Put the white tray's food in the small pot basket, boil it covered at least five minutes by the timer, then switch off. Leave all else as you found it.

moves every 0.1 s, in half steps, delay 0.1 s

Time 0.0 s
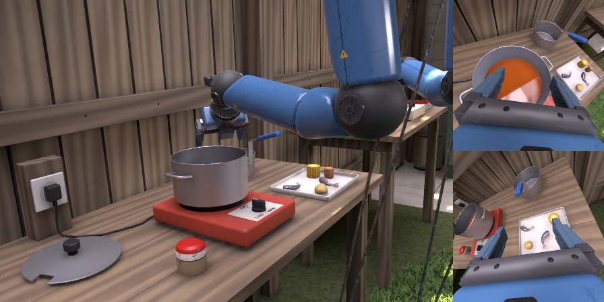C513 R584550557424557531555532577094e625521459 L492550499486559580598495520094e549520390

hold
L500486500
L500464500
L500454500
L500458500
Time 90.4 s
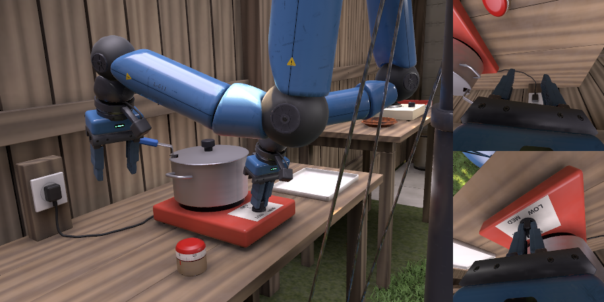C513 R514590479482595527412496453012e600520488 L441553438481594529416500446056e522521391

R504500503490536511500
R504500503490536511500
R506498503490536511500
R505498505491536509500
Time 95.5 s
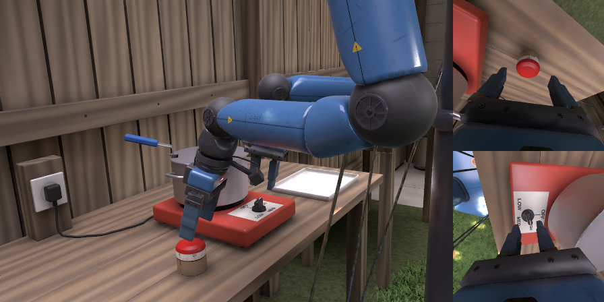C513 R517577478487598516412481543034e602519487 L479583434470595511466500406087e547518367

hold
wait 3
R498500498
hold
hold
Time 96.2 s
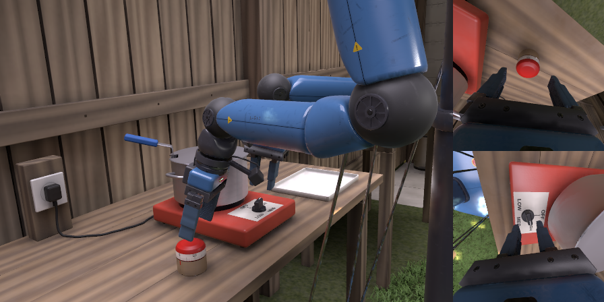C513 R516577477486598516412481543034e602519487 L479583434471595511466500406087e547518367

hold
hold
hold
hold
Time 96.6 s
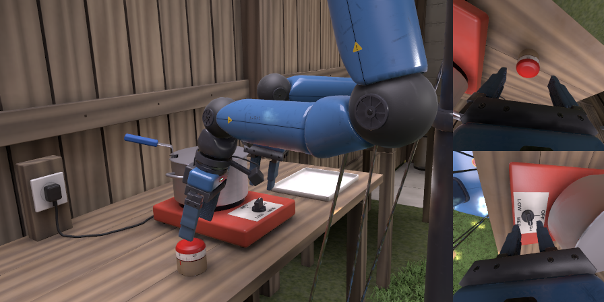C513 R517577477487598516412481543034e602519487 L479583434471595511466500406087e547518367

hold
hold
hold
hold
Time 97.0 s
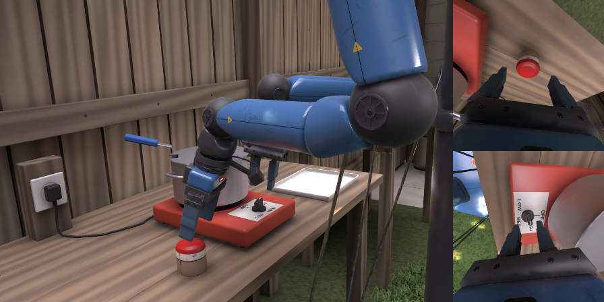C513 R516577477487598516412481543034e602519487 L479583434471595511466500406087e547518367

hold
hold
hold
hold
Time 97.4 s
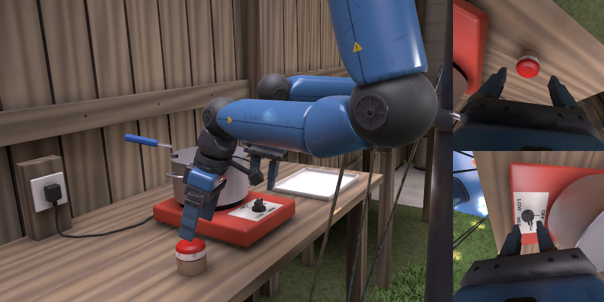C513 R517577477487598516412481543034e602519487 L479583434471595511466500406087e547518367

hold
hold
hold
hold
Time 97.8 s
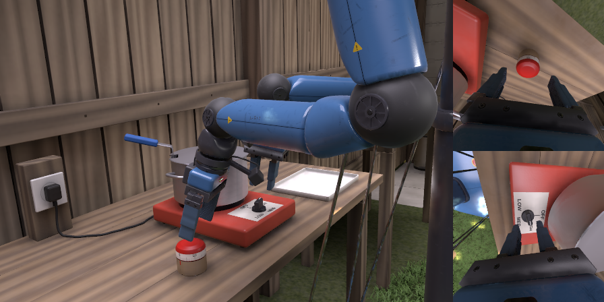C513 R517577477487598516412481543034e602519487 L479583434471595511466500406087e547518367

hold
hold
hold
hold
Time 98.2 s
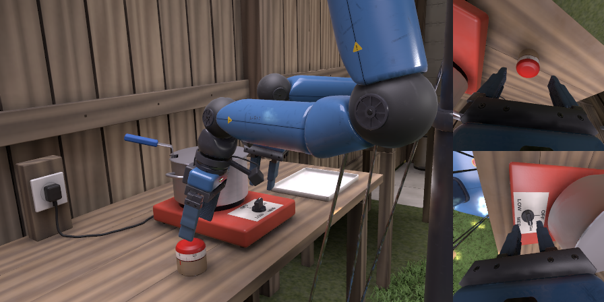C513 R517577477487598516412481543034e602519487 L479583434471595511466500406087e547518367

hold
hold
hold
hold
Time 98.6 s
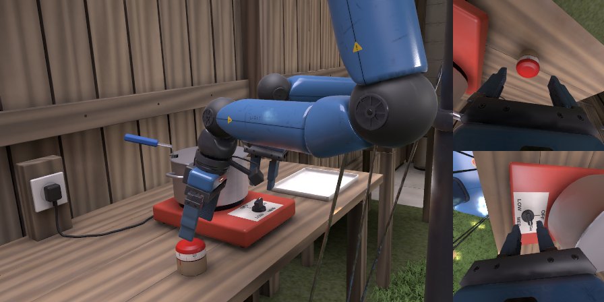C513 R517577477487598516412481543034e602519487 L479583434471595511466500406087e547518367

hold
hold
hold
hold
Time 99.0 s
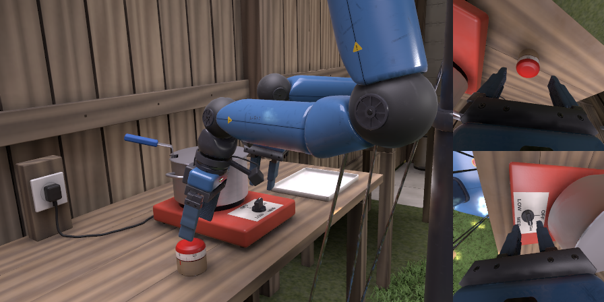C513 R517577477487598516412481543034e602519487 L479583434471595511466500406087e547518367

hold
hold
hold
hold
